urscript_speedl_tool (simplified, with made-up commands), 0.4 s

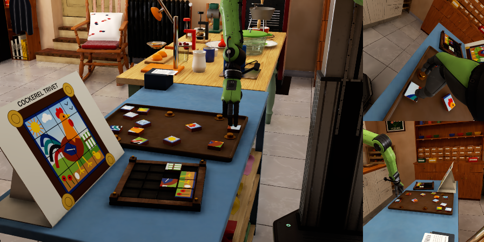R 192 540 1388, 6 99 11, -23 12 -96, 56, tips 15 11 124, 24 82 126, 6 82 125, -10 40 66. Base. Camera 605, 0 37 93, 100 -1 0

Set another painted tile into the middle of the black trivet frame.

speedl(in_tool([0.000, 0.000, 0.000, 0.00, 0.00, 0.00]), a=5)
rq_move(107)
set_thumb([0.000, 0.000, 0.000])
set_index([0.000, 0.000, 0.000])
set_middle([0.000, 0.000, 0.000])
set_ring([0.000, 0.000, 0.000])
set_base([-0.069, 0.000, -0.013])
